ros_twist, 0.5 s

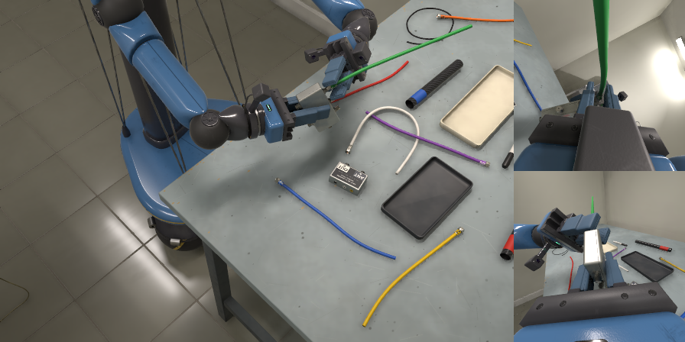R 557 -124 175, 56 83 -7, 83 -56 4, 24. L 573 -105 224, 30 -94 14, -59 -7 80, 21. Base. Camera 876 -720 932, -35 44 -83, 79 61 -1

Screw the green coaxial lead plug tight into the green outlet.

right_twist: {linear: {x: 0.000, y: 0.000, z: 0.000}, angular: {x: 0.00, y: 0.00, z: 0.00}}
right_gripper: {position: 0.001}
left_twist: {linear: {x: 0.000, y: -0.001, z: -0.002}, angular: {x: 0.21, y: 0.34, z: 0.17}}
left_gripper: {position: 0.021}
cmd_vel: {linear: {x: 0.000, y: 0.000}, angular: {z: 0.000}}
